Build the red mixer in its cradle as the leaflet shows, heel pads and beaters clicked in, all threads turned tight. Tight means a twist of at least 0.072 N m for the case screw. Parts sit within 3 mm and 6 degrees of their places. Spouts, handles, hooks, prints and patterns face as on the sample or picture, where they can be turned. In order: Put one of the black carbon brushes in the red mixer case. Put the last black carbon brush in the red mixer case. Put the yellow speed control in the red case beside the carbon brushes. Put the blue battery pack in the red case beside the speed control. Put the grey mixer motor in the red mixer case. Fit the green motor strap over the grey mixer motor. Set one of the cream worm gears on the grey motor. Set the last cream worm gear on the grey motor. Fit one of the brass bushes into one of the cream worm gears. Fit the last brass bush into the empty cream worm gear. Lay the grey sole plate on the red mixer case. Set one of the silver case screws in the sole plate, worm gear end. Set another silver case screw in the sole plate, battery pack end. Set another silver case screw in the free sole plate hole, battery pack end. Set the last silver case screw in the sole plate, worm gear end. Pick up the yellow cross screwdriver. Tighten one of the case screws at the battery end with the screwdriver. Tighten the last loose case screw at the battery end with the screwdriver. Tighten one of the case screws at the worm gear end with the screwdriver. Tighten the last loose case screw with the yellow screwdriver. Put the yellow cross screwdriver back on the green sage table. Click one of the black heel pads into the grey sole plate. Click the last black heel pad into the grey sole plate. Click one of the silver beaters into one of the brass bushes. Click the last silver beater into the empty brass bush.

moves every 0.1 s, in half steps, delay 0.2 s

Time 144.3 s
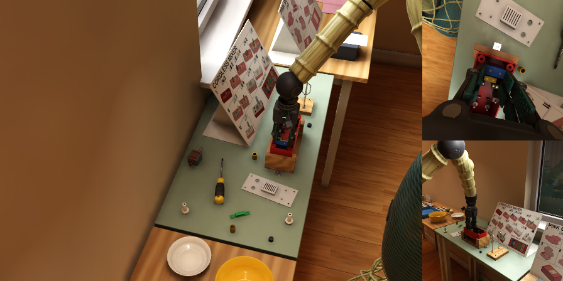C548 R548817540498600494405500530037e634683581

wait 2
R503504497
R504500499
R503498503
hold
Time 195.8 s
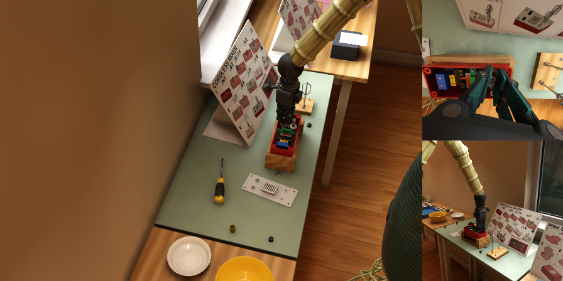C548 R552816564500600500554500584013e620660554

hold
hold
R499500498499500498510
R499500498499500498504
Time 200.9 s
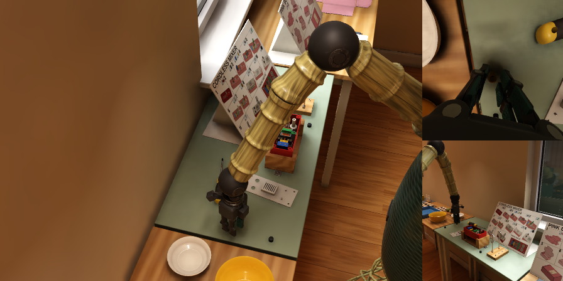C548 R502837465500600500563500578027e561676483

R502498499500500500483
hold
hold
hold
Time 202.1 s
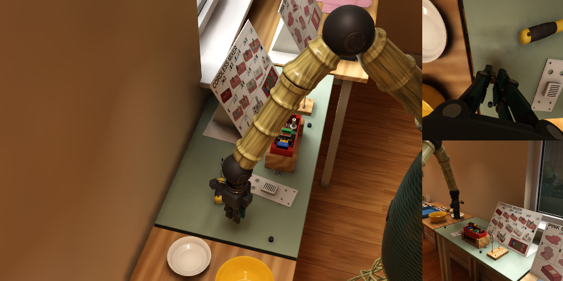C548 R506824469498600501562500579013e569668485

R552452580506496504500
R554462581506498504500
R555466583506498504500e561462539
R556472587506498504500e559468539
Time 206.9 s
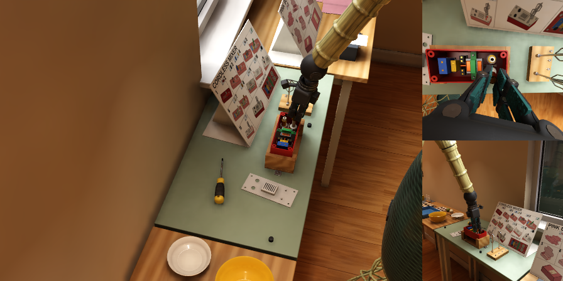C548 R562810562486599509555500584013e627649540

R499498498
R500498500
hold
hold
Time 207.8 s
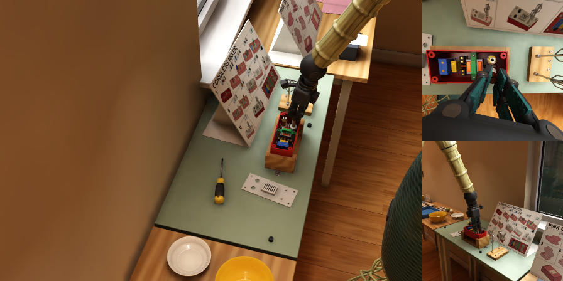C548 R561810561486599509555500584013e627649540

R498502501
R498508501
R500510500
R500500500
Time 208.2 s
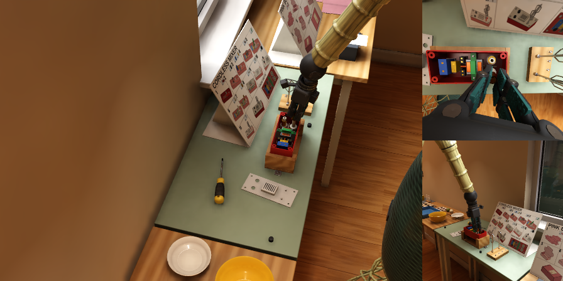C548 R561810562486599509555500584013e627649540

hold
hold
hold
hold
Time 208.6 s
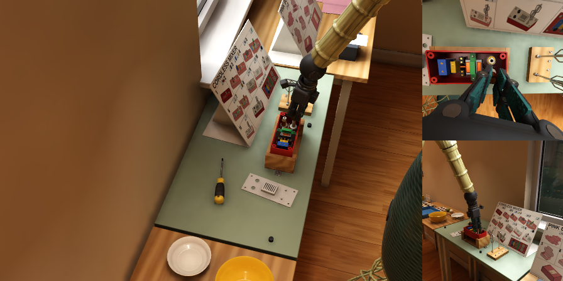C548 R561810562486599509555500584013e627649540

hold
hold
R500496500
hold
R500500500
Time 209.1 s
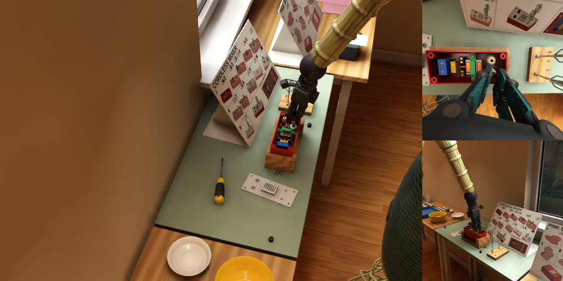C548 R561810562486599509555500584013e627649540

R499508498
R498510501
R500500500
hold
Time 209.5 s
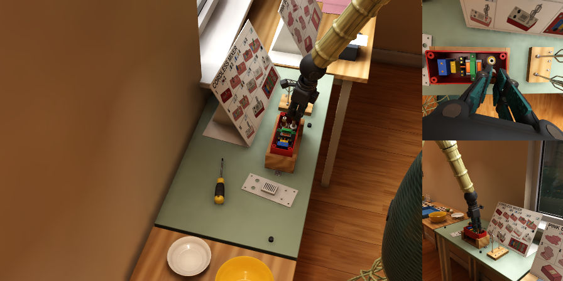C548 R561810562486599509555500584013e627649540

hold
hold
hold
hold
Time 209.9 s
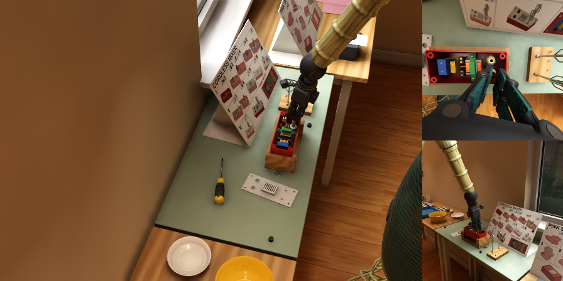C548 R561810562486599509555500584013e627649541

hold
R497498499
R497496499
R497498499
R499504498
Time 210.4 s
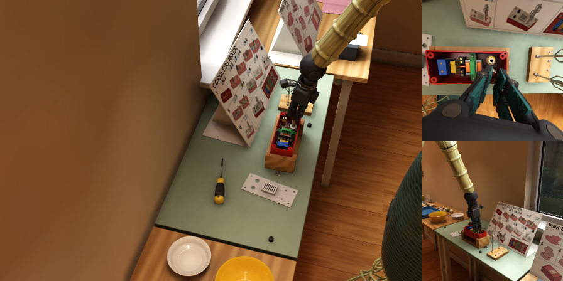C548 R561810562486599509555500584013e627649541

R500510500
R500500500
hold
hold
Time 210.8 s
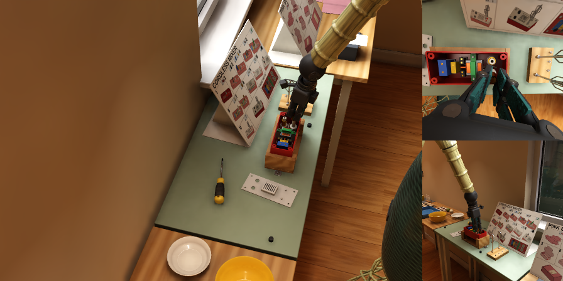C548 R561810562486599509555500584013e626649540

hold
hold
hold
hold
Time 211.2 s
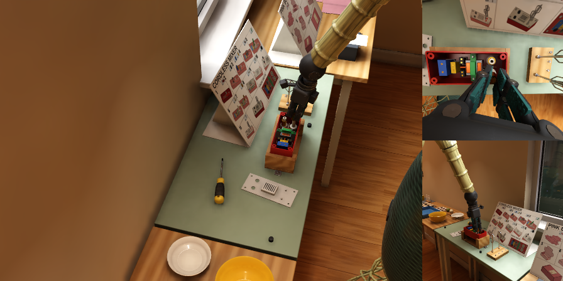C548 R561810562486599509555500584013e627649540

R500498500
R500496500
R501498502
R500504500
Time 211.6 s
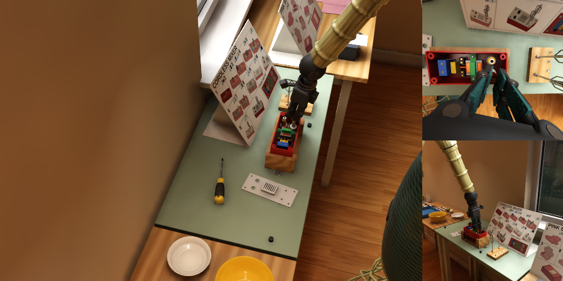C548 R561810562486599509555500584013e627649540

R500508500
R500510500
R500500500
hold
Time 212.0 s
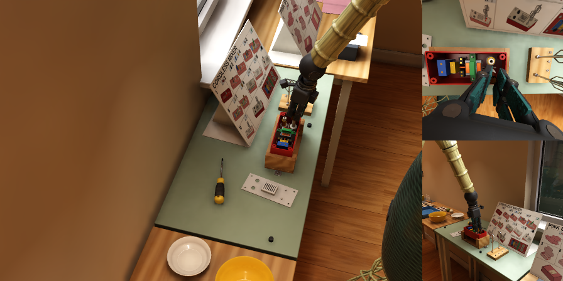C548 R561810562486599509555500584013e626649541

hold
hold
hold
hold
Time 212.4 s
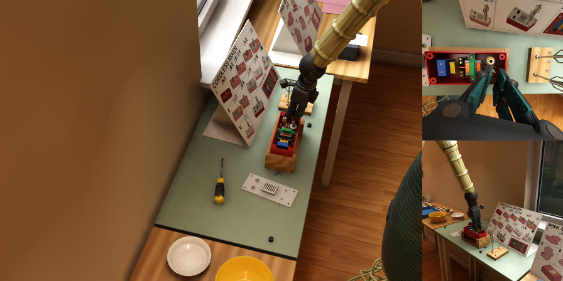C548 R561810562486599509555500584013e627649541

R501498497
R500496494
R500498494
R499504496
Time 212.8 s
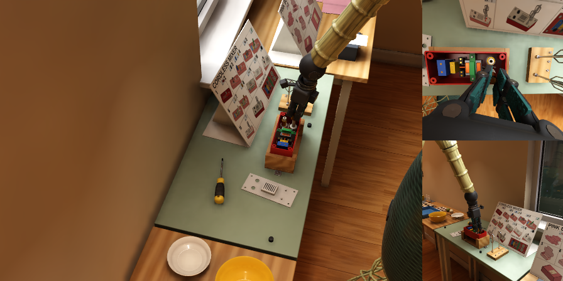C548 R561810562486599509555500584013e627649540

R497508499
R498510501
R500500500
hold
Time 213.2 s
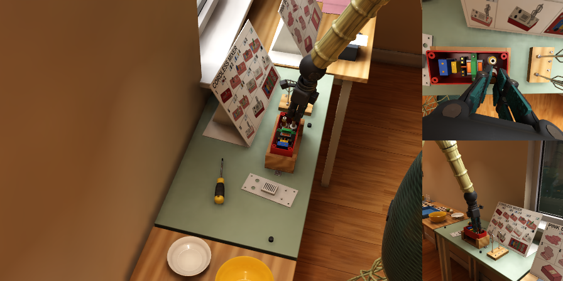C548 R561810561486599509555500584013e626649540

hold
hold
hold
hold
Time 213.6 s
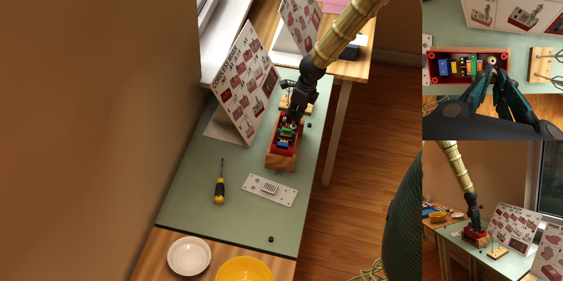C548 R561810561486599509555500584013e626649540

R501498502
R503496503
R503498503
R503504501
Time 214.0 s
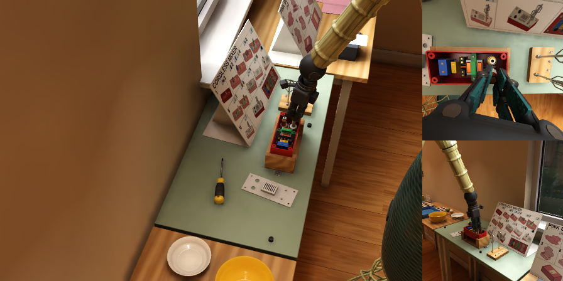C548 R561810562486599509555500584013e626649540

R500508500
R498510501
R500500500
hold
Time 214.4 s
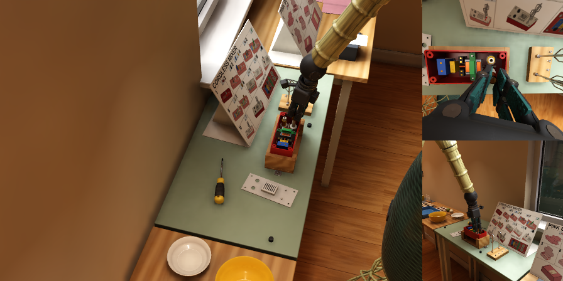C548 R561811562486599509555500584013e627649540

hold
hold
hold
hold
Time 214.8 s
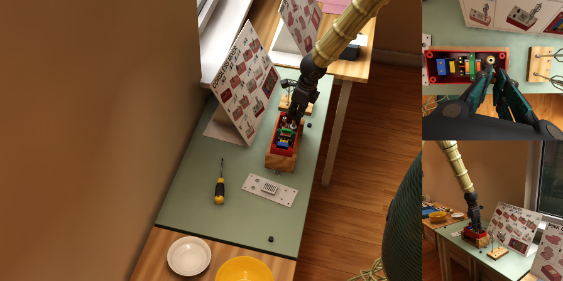C548 R561811562486599509555500584013e627649540

R499496498
R499494498
R503494497504500505500
R504496494508500510500
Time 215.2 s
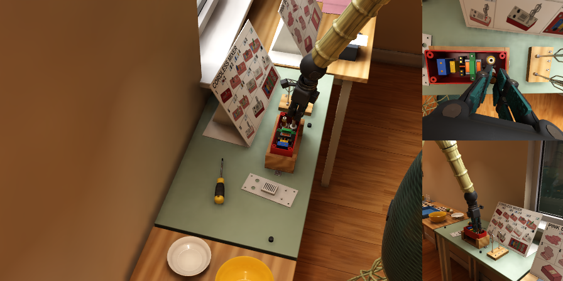C548 R561810562486599509555500584013e627649540

R505498490511500515500
R509498489514500516500
R507498489511500515500
R506498492508498512500
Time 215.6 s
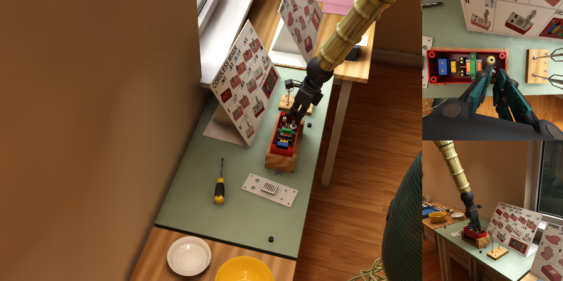C548 R562810561478596515555500584013e623646532

hold
R502498499501500502500
R500498500
hold
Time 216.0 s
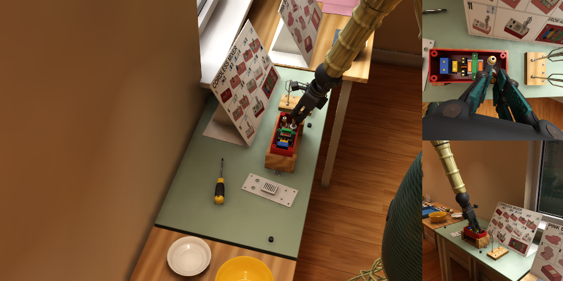C548 R564810560471594519554500584013e614644519

hold
hold
R500502500
R502506499
R502508499501500502500
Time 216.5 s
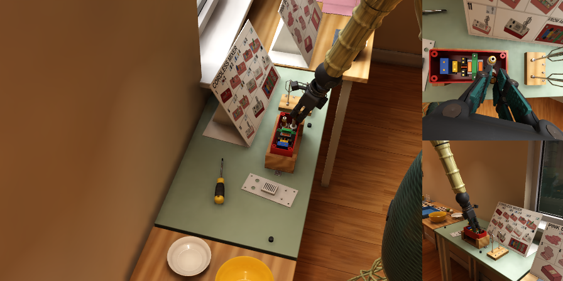C548 R564810560471594519554500584013e615644519

R502506499
R500502500
R498500501
R495500504
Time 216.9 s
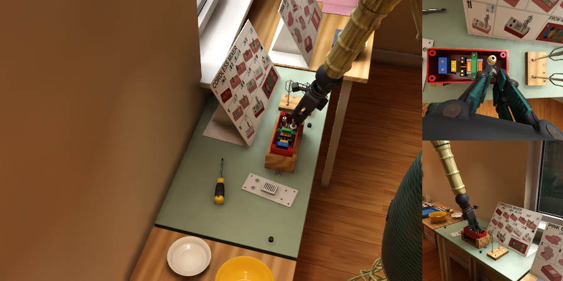C548 R564811560470594519554500584013e613645519

R495500504
R495502504496500493500
R494502502488502483500
R493502504484502476500
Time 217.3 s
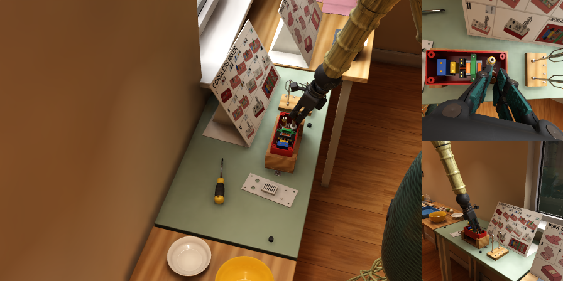C548 R563811560472594518554500584013e614645522

R494502506483500474500
R493504504484500476500e550538599
R494508502487500481500
R499500498501500504500
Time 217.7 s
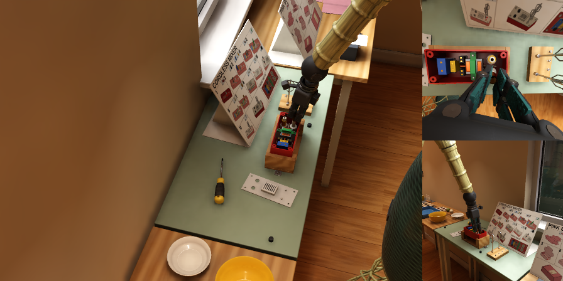C548 R561811561490599508555499583013e627650543

hold
hold
hold
hold
